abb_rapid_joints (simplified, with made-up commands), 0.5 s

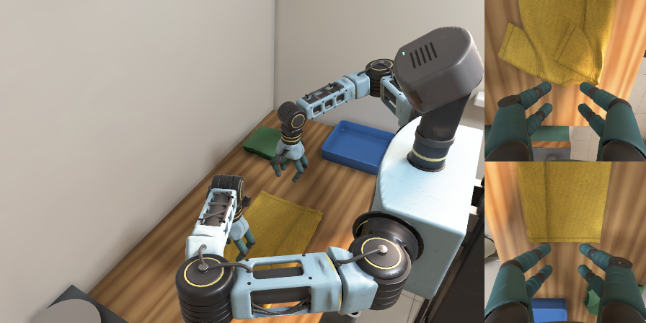R joints 91 58 -101 115 86 -80 57, 428 -219 171, 0 0 -100, 100 0 0, 40, tips 18 -28 131, 19 28 131, -19 28 131, -19 -28 131. L joints 91 43 -102 111 87 -79 68, 429 133 170, 0 0 -100, -100 1 0, 40, tips 19 28 131, 19 -28 131, -19 -28 131, -19 28 131. Torso joints 742. Base. Camera 57 647 987, 42 -65 -63, -86 -51 -4
T_ROB_R: MoveAbsJ [90.8,58.1,-101.4,114.8,85.7,-80.1,56.8], v10, fine, tool0;
T_ROB_R: g_MoveTo 39.7;
T_ROB_R: Set_thumb [18.4,-27.9,131.2];
T_ROB_R: Set_index [18.6,28.0,131.3];
T_ROB_R: Set_middle [-18.6,27.9,131.2];
T_ROB_R: Set_ring [-18.6,-27.9,131.1];
T_ROB_L: MoveAbsJ [91.4,42.5,-102.0,111.1,86.8,-79.3,68.4], v10, fine, tool0;
T_ROB_L: g_MoveTo 39.7;
T_ROB_L: Set_thumb [18.8,28.3,131.1];
T_ROB_L: Set_index [18.6,-27.6,131.0];
T_ROB_L: Set_middle [-18.6,-27.9,131.2];
T_ROB_L: Set_ring [-18.6,28.3,131.1];
Set_torso [742.2];
Set_base [0.0,0.0,0.0];

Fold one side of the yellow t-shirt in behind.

T_ROB_R: MoveAbsJ [90.7,59.9,-104.9,118.7,83.0,-77.3,59.3], v40, fine, tool0;
T_ROB_R: g_MoveTo 29.6;
T_ROB_R: Set_thumb [18.4,-22.9,131.2];
T_ROB_R: Set_index [18.6,23.0,131.3];
T_ROB_R: Set_middle [-18.6,22.9,131.2];
T_ROB_R: Set_ring [-18.6,-22.9,131.1];
T_ROB_L: MoveAbsJ [89.8,44.0,-103.7,114.7,83.8,-77.5,71.1], v30, fine, tool0;
T_ROB_L: g_MoveTo 29.5;
T_ROB_L: Set_thumb [18.8,23.3,131.1];
T_ROB_L: Set_index [18.6,-22.6,131.0];
T_ROB_L: Set_middle [-18.6,-22.9,131.2];
T_ROB_L: Set_ring [-18.6,23.3,131.1];
Set_base [-0.2,0.0,0.0];
